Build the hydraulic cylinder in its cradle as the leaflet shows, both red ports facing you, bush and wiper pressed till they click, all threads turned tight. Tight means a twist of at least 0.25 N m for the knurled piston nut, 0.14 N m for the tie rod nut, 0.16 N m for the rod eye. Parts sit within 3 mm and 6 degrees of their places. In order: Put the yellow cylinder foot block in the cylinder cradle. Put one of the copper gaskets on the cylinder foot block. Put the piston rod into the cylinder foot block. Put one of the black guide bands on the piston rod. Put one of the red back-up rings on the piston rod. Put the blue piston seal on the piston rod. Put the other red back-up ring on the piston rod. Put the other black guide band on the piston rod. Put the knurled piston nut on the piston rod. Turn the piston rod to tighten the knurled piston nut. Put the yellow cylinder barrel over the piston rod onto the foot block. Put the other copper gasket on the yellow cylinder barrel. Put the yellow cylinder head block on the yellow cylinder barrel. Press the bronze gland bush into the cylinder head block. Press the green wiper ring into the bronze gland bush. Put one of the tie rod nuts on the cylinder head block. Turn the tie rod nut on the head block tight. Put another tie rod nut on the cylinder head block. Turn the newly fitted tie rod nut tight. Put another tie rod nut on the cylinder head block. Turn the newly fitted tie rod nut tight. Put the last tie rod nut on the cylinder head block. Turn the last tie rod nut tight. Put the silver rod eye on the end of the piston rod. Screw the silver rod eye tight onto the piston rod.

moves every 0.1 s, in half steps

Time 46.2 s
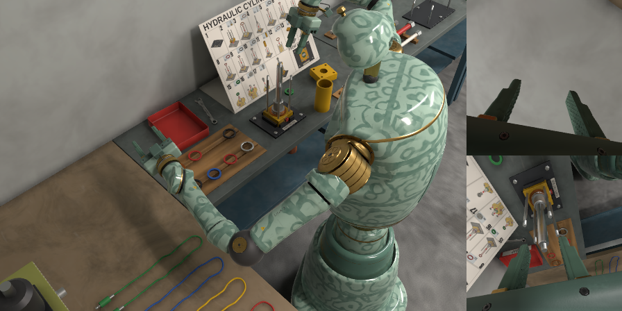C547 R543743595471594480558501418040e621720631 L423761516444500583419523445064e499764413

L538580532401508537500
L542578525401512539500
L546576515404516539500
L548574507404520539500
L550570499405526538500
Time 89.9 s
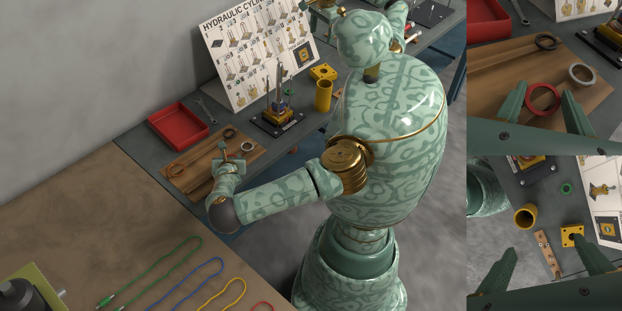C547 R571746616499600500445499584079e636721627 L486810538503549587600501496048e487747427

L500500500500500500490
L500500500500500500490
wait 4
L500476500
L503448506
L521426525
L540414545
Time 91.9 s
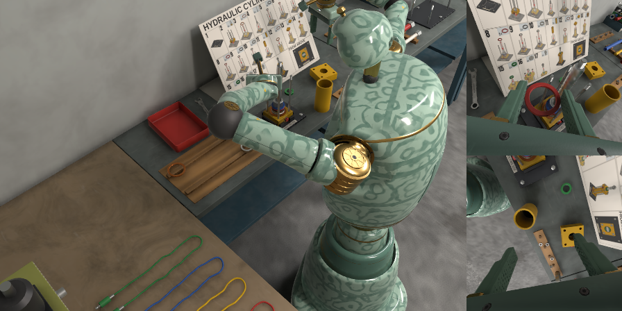C547 R570746616499600500445499584079e636721627 L519751576503549587600501496048e489701464

L562440571503502500500
L565464574
L555484561e535498565
L537496542e523508546
L518500519e508510521
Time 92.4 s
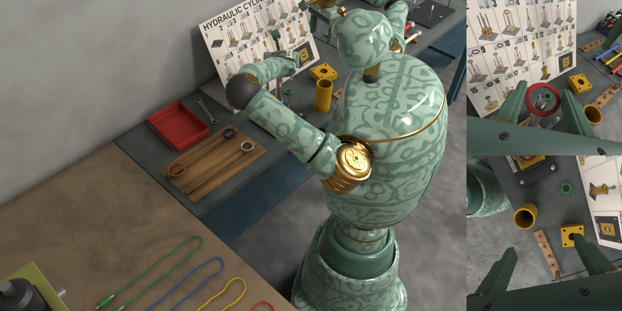C547 R571746616499600500445499584079e636721627 L533744592504549587600501495048e500693482

L504498504
hold
hold
L500518500
L500540500
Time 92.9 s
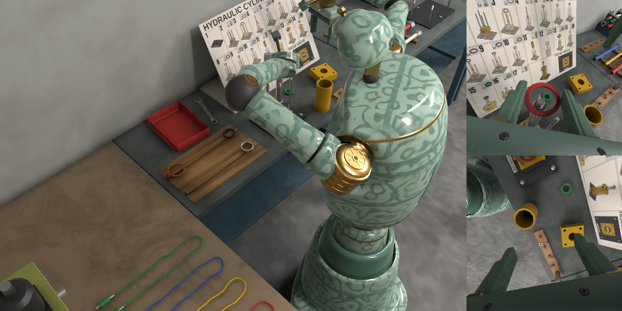C547 R571746616499600500445499584079e636721627 L533747592504548587600501495048e499695483

L500562500
L500578500
L501590499
L501598499
L501608499
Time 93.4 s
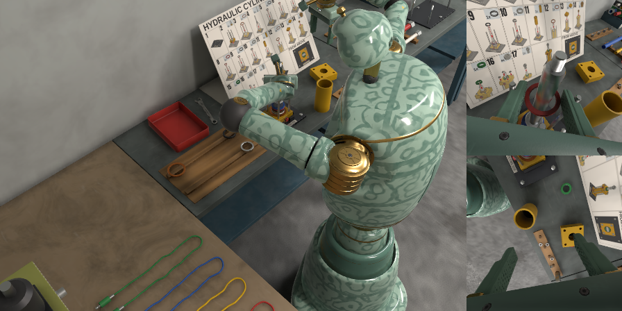C547 R571746616499600500445499584079e636721627 L533771592504548587600501495048e495716486

L501608499
L501590499
L501562499
L501532499
L501510499
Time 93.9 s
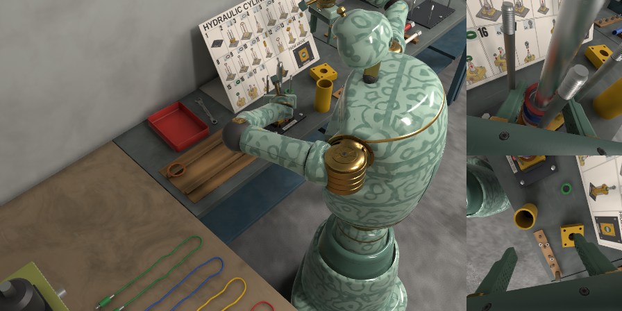C547 R570746616499600500445499584079e636721627 L533789592504548588600501495048e496736487

hold
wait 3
L499498499
L499496499
hold
hold
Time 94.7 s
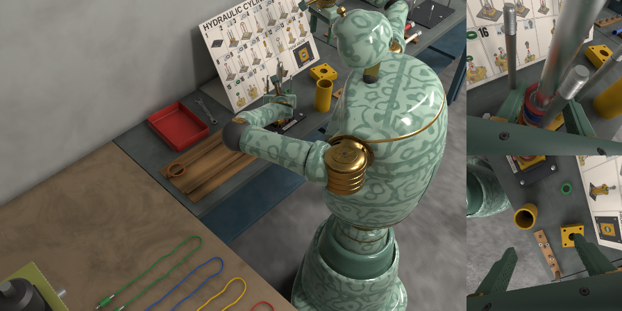C547 R570746616499600500445499584079e636721627 L533788592504548587600501495048e495735486

hold
L500508500
L501516501
L501518501
L501516499
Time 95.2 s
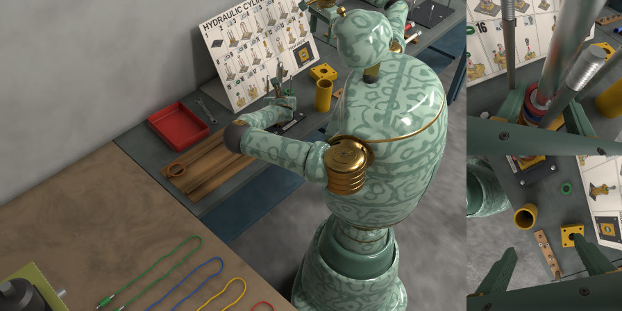C547 R570746616499600500445499584079e636721627 L533791593504548588600501495048e496738487

hold
hold
L500500500
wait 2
L500508497
L500516497
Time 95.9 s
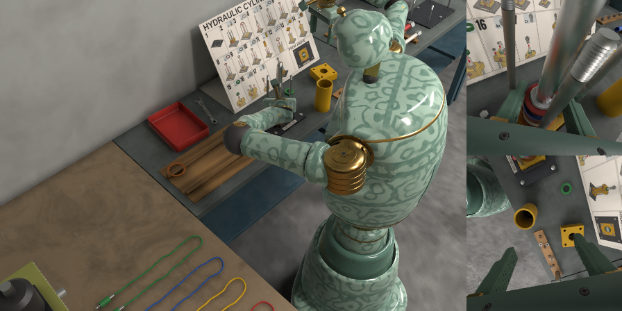C547 R571746616499600500445499584079e636721627 L533793592504548587600501495048e496739486

L500516497
L501512499
L501508499
hold
L501504499497500500500
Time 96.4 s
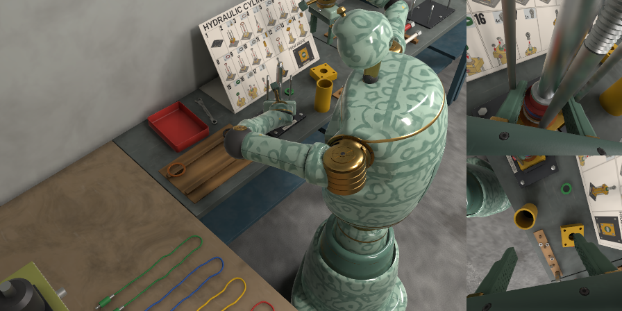C547 R571746616499600500445499584079e636721627 L533795592504548588600501495048e497742486

hold
hold
L501504499499500499510
L501504499499500499503
L500500494
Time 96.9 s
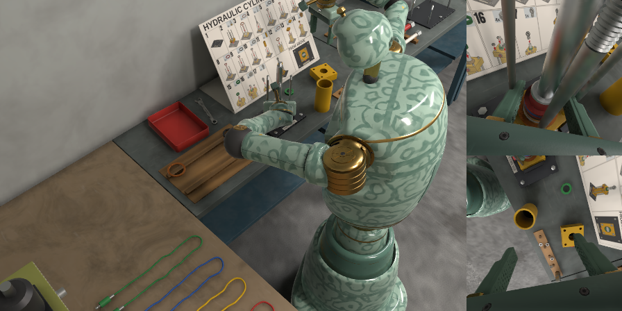C547 R571746616499600500445499584079e636721627 L533796592504548588600501495051e497742486

L499494472
L498488446500500500513
L491484424
L478484415
L441498432
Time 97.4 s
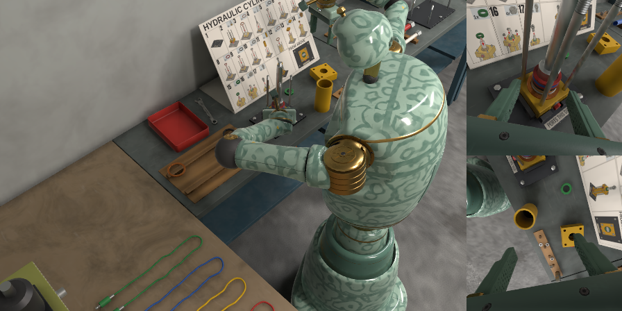C547 R571746616499600500445499584079e636721627 L530793577504548587600501496064e489741473

L402516456499500499500
L381524472
L377526477
L377526480497498500500
L382524481
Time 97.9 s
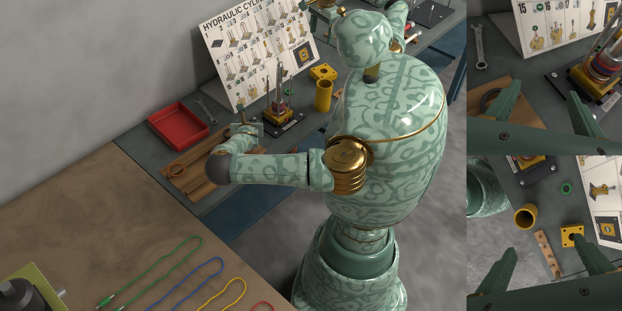C547 R570746616499600500445499584079e636721627 L500799568503550587600500496064e484738458

L407518485
L437512488
L470506494
hold
L500500500
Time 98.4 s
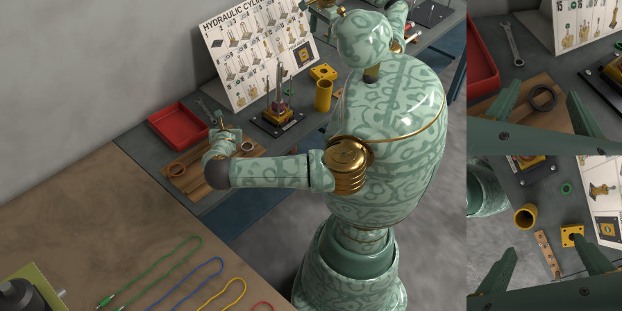C547 R571746616499600500445499584079e636721627 L485802566503550586600500496064e484739455

hold
L501502501
L506518511501500501500
L511536521
L509536519501500501500
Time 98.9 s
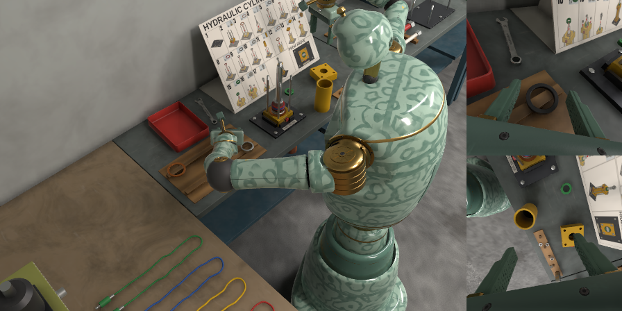C547 R570746616499600500445499584079e636721627 L486807569503550587600501496064e485743458

L503526514
L502512507
L501504501
hold
hold
L501498499500500500460
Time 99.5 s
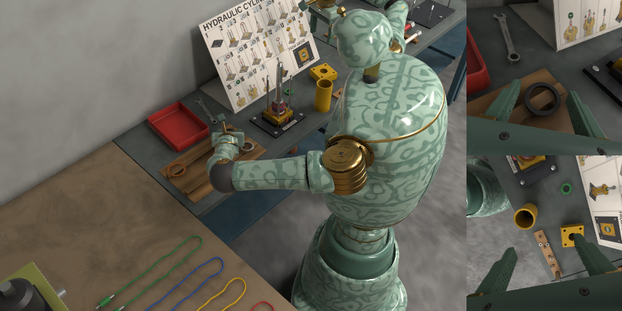C547 R570746616499600500445499584079e636721627 L486810570503549587600501496064e487747459

L501498499500500500460
L500498500500500500460
L500498500500500500490
L500500500500500500490
L501500499500500500490
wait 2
L500498500
hold
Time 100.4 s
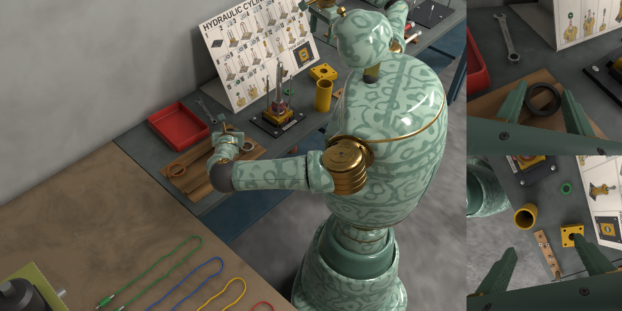C547 R570746616499600500445499584079e636721627 L486810570503549587600501496048e487747459

hold
hold
L500474500
L504446501
L522422509
L542404520
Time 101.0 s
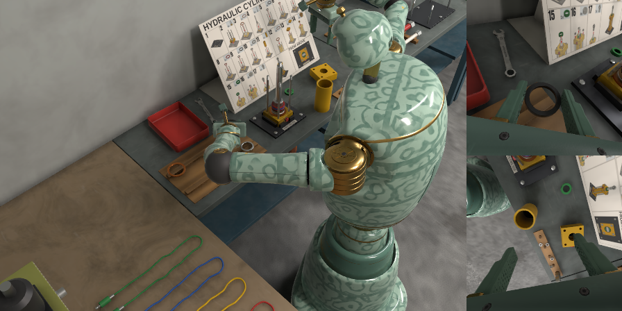C547 R570746616499600500445499584079e636721627 L489797572503549587600501496048e485738460

L553398525
L556396527e505412527
L556396527e512414528
L559396527e521404530
L558396526e530402533
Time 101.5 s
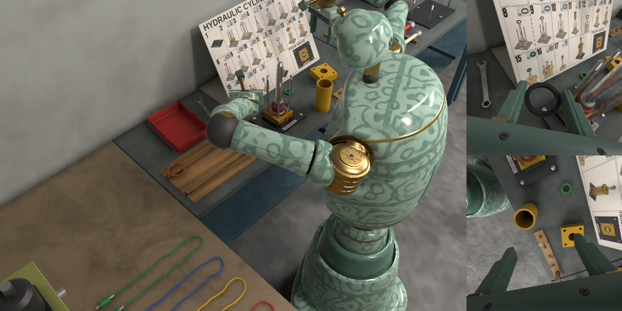C547 R570746616499600500445499584079e636721627 L505769579503549587600501496048e487712468

L558396526e538404530
L559396527e548400528
L562400530503502500500e558402529
L576426535e558430540
L587456539
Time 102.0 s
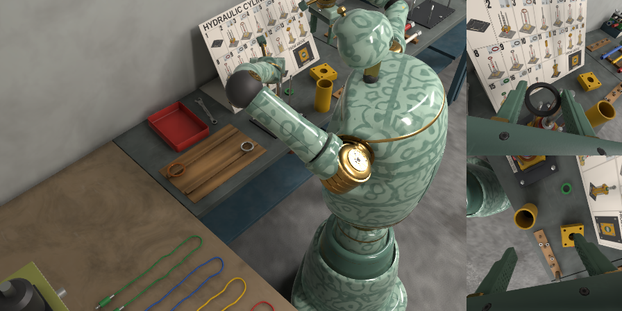C547 R571746616499600500445499584079e636721627 L524745588504549587600501495048e500687477

L572480534
L552492523
L526498510
L507498501
hold
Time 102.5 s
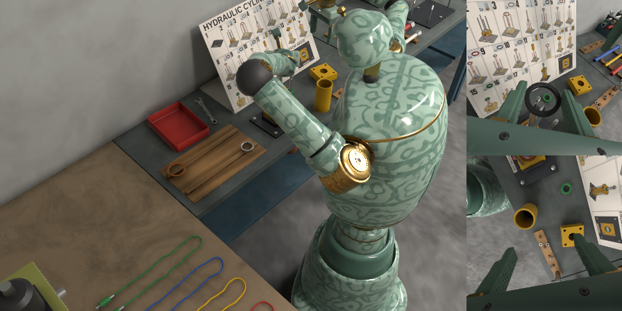C547 R570746616499600500445499584079e636721627 L533744592504548587600501495048e507684484

hold
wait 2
L500514500
L501532501
L503548500
L501558499
